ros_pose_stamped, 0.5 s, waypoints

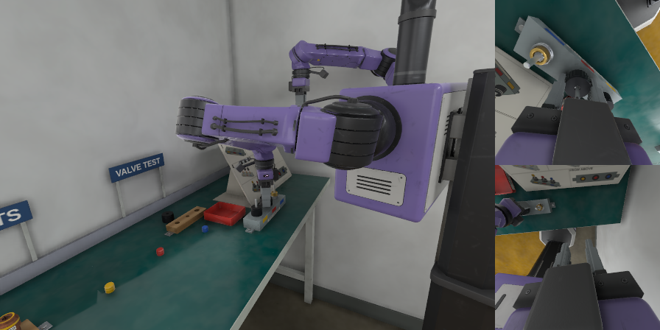R 461 -181 347, 0 0 -100, 39 -92 0, 31. L 435 67 55, 0 0 -100, -75 66 0, 44. Base. Camera -122 651 419, 71 -65 -27, -68 -73 -5
right_pose: {position: {x: 0.4606, y: -0.1811, z: 0.3473}, orientation: {x: -0.980, y: -0.198, z: -0.002, w: 0.000}}
right_gripper: {position: 0.0311}
left_pose: {position: {x: 0.4345, y: 0.0666, z: 0.0550}, orientation: {x: 0.414, y: -0.910, z: -0.002, w: 0.002}}
left_gripper: {position: 0.0442}
base: {forward: 0.0000, left: 0.0000, turn_left: 0.000}

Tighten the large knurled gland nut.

right_pose: {position: {x: 0.4601, y: -0.1804, z: 0.3475}, orientation: {x: -0.980, y: -0.198, z: -0.002, w: 0.000}}
left_pose: {position: {x: 0.4353, y: 0.0654, z: 0.0547}, orientation: {x: -0.226, y: -0.974, z: 0.001, w: 0.003}}
left_gripper: {position: 0.0331}
